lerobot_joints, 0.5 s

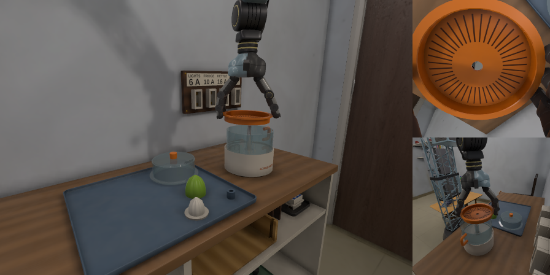R joints 44 70 8 82 -15 29 -64, 634 -467 1002, 0 0 -100, 82 58 0, 152, tips 0 -96 174, 30 78 178, 0 82 178, -30 77 178. Torso joints 892. Camera 192 85 1100, 73 -63 -25, -66 -75 -1
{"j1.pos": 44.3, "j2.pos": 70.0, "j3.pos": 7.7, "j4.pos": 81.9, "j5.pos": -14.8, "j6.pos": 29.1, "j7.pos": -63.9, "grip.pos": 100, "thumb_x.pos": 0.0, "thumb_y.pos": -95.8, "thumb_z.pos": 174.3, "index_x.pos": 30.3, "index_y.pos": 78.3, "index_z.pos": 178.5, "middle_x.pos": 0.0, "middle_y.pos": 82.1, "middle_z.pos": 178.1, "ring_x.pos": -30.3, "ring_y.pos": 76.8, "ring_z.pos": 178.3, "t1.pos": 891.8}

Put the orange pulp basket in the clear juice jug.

{"j1.pos": 45.4, "j2.pos": 71.9, "j3.pos": 8.0, "j4.pos": 78.7, "j5.pos": -15.0, "j6.pos": 30.2, "j7.pos": -65.0, "grip.pos": 92, "thumb_x.pos": 0.0, "thumb_y.pos": -86.2, "thumb_z.pos": 178.5, "index_x.pos": 30.3, "index_y.pos": 75.5, "index_z.pos": 179.2, "middle_x.pos": 0.0, "middle_y.pos": 73.5, "middle_z.pos": 180.5, "ring_x.pos": -30.3, "ring_y.pos": 72.5, "ring_z.pos": 179.6, "t1.pos": 891.8}
